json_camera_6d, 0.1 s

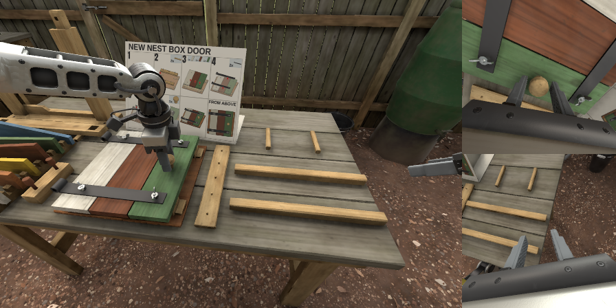R 376 26 380, -20 19 96, 95 -20 23, 44. L -166 16 525, -1 74 68, -8 -67 73, 43. Base. Head 12 42. Camera 435, 0 -74 -67
{"right": {"position": [0.376, 0.026, 0.380], "rotation": [-0.240, -0.960, 0.142, 0.951, -0.203, 0.234], "gripper": 0.044}, "left": {"position": [-0.166, 0.016, 0.525], "rotation": [-0.996, 0.051, -0.067, -0.083, -0.675, 0.733], "gripper": 0.043}, "base": [0.000, 0.000, 0.000], "head": [0.211, 0.734]}

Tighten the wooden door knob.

{"right": {"position": [0.376, 0.026, 0.380], "rotation": [-0.240, -0.960, 0.142, 0.951, -0.203, 0.234], "gripper": 0.044}, "left": {"position": [-0.166, 0.016, 0.525], "rotation": [-0.995, 0.062, -0.080, -0.101, -0.674, 0.732], "gripper": 0.003}, "base": [0.000, 0.000, 0.000], "head": [0.210, 0.733]}
